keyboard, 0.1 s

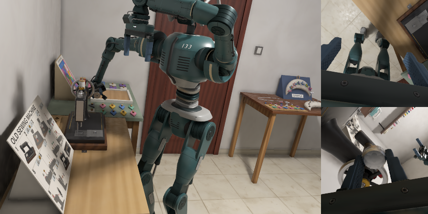R -319 488 1543, 24 2 -97, 85 -49 20, 38. L -73 155 1056, 0 100 0, -74 0 67, 110. Base. Camera 641, 4 32 95, 99 -13 0

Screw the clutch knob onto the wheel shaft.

R> a19 r10 s2 x11
